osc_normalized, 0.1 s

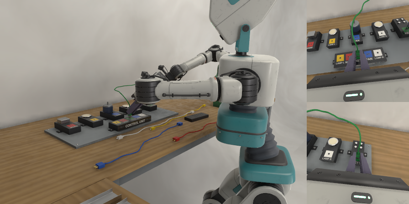R 564 -342 84, 65 -27 -71, -40 -92 -1, 15. L 570 -50 83, 64 -28 -71, -40 -92 0, 15. Base. Camera 54 1157 474, 30 -92 -25, -95 -32 3

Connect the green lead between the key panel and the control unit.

[0.001, 0.001, -0.018, 0.001, 0.013, -0.001, 1.00, 0.000, 0.001, -0.020, 0.000, 0.000, 0.000, 1.00, 0.000, 0.000, 0.000]
